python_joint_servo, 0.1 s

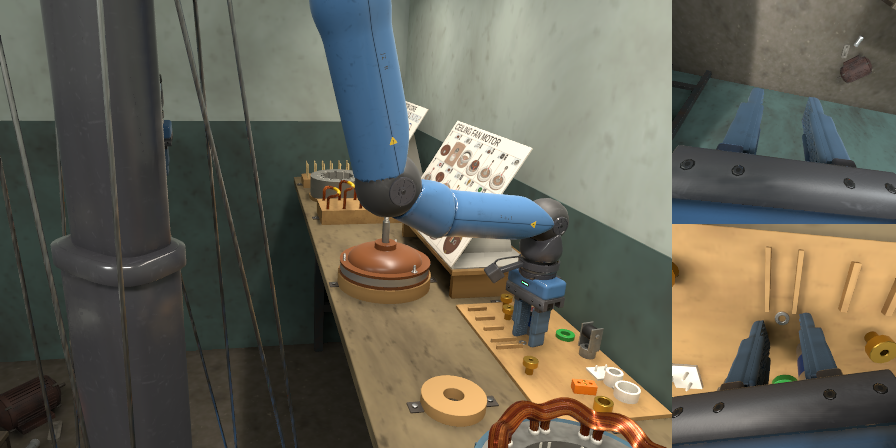R joints 37 8 74 0 -81 -2, 409 -455 17, 0 -1 -100, 57 82 -1, 31. L joints 44 -7 125 1 -103 -2, 347 458 217, 19 18 -97, -67 74 1, 40. Torso joints 845. Base. Camera -520 -591 515, 81 49 -32, 52 -85 2
right.servo_j([0.648, 0.133, 1.295, 0.002, -1.416, -0.038])
right.gripper.move(0.031)
left.servo_j([0.776, -0.121, 2.189, 0.015, -1.797, -0.030])
left.gripper.move(0.040)
torso.move(0.845)
base.move(0.000, 0.000, 0.000)

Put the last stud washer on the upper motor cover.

right.servo_j([0.650, 0.137, 1.271, 0.003, -1.394, -0.040])
left.servo_j([0.775, -0.122, 2.189, 0.014, -1.797, -0.029])
